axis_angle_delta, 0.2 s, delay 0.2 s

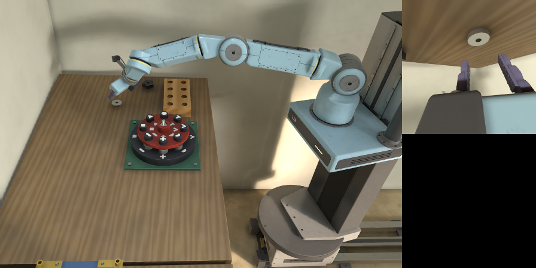R 805 -334 59, 35 -43 -83, 76 65 -1, 49. Camera 926 880 880, -28 -71 -65, -95 30 7

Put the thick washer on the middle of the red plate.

position: 0.2 -0.1 -1.2; rotation: -0.02 -0.79 0.61 0.9
